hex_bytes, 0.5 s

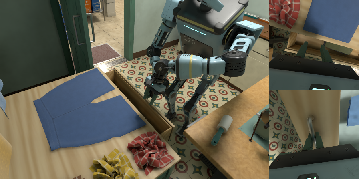R 98 914 898, -81 21 -56, -17 -98 -12, 12. L 106 695 676, -26 95 -19, -61 -1 79, 44. Base. Camera 974, 3 68 74, 100 -4 0

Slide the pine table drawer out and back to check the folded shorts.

80187DA93800800800FFFA545578008149117CA9A0800800800
